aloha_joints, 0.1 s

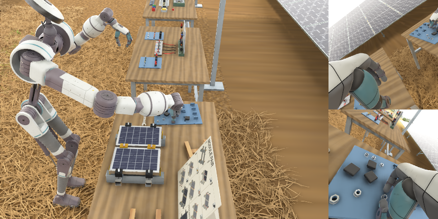R joints 93 26 -88 59 110 -53 -57, 858 -58 7, 0 0 -100, 23 97 0, 10, tips 24 36 133, 26 79 134, 9 55 93. L joints 4 56 49 133 69 -96 14, 444 524 291, 0 1 -100, -100 0 0, 40, tips 21 -28 153, 33 -89 155, 9 -88 155. Torso joints 504. Base. Camera 807 -1739 1232, -1 83 -56, 100 3 2
[0.061, 0.976, 0.853, 2.316, 1.206, -1.683, 0.250, 0.34, 0.021, -0.028, 0.153, 0.033, -0.089, 0.155, 0.009, -0.088, 0.155, 1.616, 0.448, -1.538, 1.026, 1.927, -0.917, -0.987, 0.08, 0.024, 0.036, 0.133, 0.026, 0.079, 0.134, 0.009, 0.055, 0.093, 0.504, 0.000, 0.000, 0.000]

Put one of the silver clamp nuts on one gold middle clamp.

[0.062, 0.978, 0.852, 2.315, 1.206, -1.683, 0.252, 0.33, 0.021, -0.028, 0.153, 0.033, -0.089, 0.155, 0.009, -0.088, 0.155, 1.615, 0.447, -1.539, 1.024, 1.927, -0.917, -0.988, 0.04, 0.024, 0.041, 0.133, 0.027, 0.076, 0.135, 0.009, 0.055, 0.092, 0.504, 0.000, 0.000, 0.000]
